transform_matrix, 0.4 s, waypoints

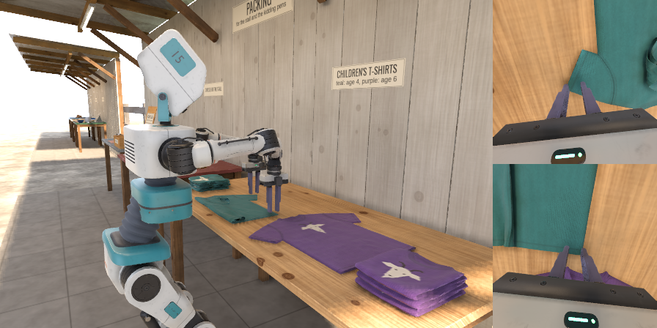R 547 -36 29, 0 0 -100, 100 -1 0, 30. L 636 283 30, 0 0 -100, -100 1 0, 30. Base. Camera -307 -1262 506, 49 85 -18, 87 -50 0
right matrix: 0.012 1.000 -0.003 0.547 1.000 -0.012 -0.001 -0.036 -0.001 -0.003 -1.000 0.029; gripper: 0.030
left matrix: -0.011 -1.000 -0.005 0.636 -1.000 0.011 -0.005 0.283 0.005 0.005 -1.000 0.030; gripper: 0.030
base: 0.000 0.000 0.000

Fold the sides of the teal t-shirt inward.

right matrix: 0.003 1.000 -0.001 0.548 1.000 -0.003 -0.001 -0.033 -0.001 -0.001 -1.000 0.019
left matrix: 0.002 -1.000 0.003 0.636 -1.000 -0.002 0.000 0.285 0.000 -0.003 -1.000 0.018
